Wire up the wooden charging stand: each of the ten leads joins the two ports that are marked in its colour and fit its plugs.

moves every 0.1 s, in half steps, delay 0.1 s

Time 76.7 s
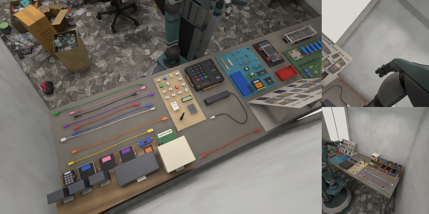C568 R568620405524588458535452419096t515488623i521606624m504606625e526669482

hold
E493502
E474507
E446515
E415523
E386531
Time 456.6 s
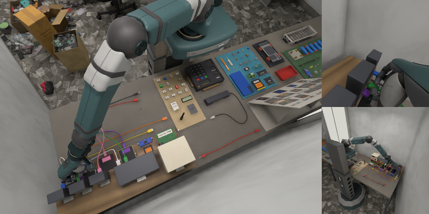C568 R423686246512593465408497460002t518534607i519557608m507546563e484579328

R502500499500500500500
hold
hold
R500500497
hold
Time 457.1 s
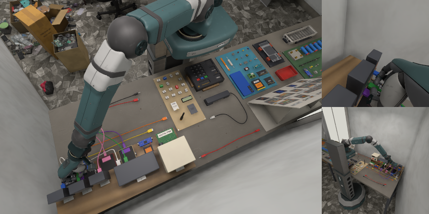C568 R423686246513593465408498461002t518534607i519557608m507546563e484579328

hold
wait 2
R500502497
R500504497
hold
R502504496
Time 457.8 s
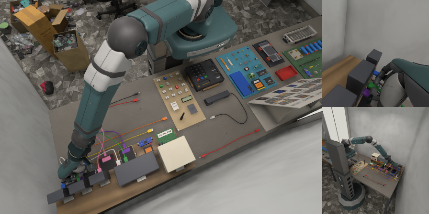C568 R423686246513593465408497461002t518534607i519557608m507546563e484580328

R501504494
hold
R501502494
hold
hold
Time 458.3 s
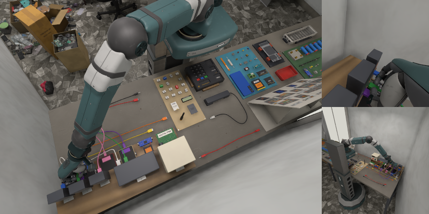C568 R423686246513593464408498461002t518535607i519557608m507546563e484580328

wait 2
R502504493
R501504492500500500500
R501504492
Ri504480485
hold
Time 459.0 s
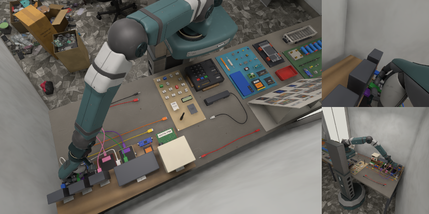C568 R423687246513592464408498461002t517535607i519557607m507546563e484581328

hold
R501500492
hold
R502500489
hold
hold
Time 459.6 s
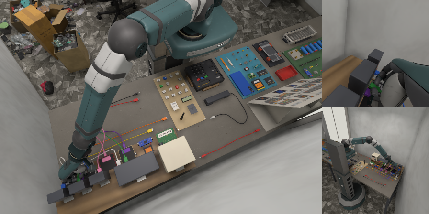C568 R424687245513592464408498461002t516535607i519557607m507546563e484581328

hold
hold
hold
hold
hold
